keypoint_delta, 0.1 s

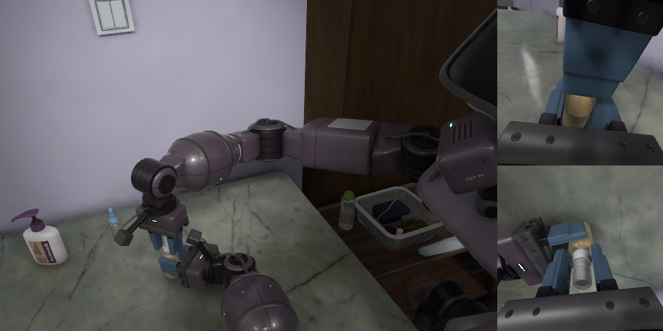R -209 568 625, -1 100 1, -92 -1 40, 31. L -209 615 626, -92 8 38, 39 1 92, 35. Camera 664, -3 51 86, 100 5 0

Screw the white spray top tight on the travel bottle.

R500500501503500510497500490 L500500500499500496502500504
